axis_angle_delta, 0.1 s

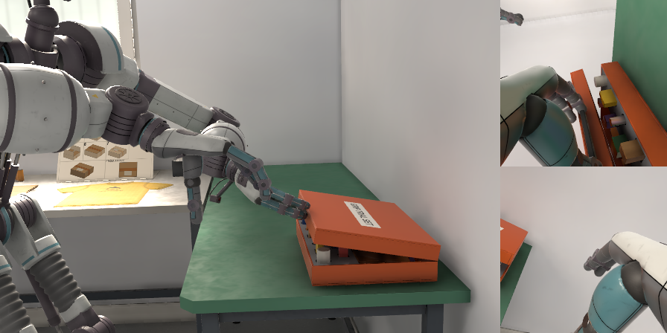R 699 -178 222, 36 7 -93, 91 17 37, 119, tips 21 -14 152, 30 128 154, 5 130 155. L 707 156 129, 82 38 -43, -45 89 -8, 72, tips 22 -10 153, 30 -105 155, 6 -99 154. Camera 1138 -1027 461, -42 89 -18, 91 42 -4

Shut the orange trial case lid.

right position: 0.0 0.0 0.0; thumb: 0.0 0.0 0.0; index: 0.0 0.1 0.0; middle: 0.0 0.0 0.0
left position: -0.1 -0.2 -1.2; rotation: -0.85 0.53 0.00 0.6; gripper: 5.6; thumb: 0.1 -1.7 -0.1; index: 0.0 1.1 -0.1; middle: 0.0 0.0 0.1
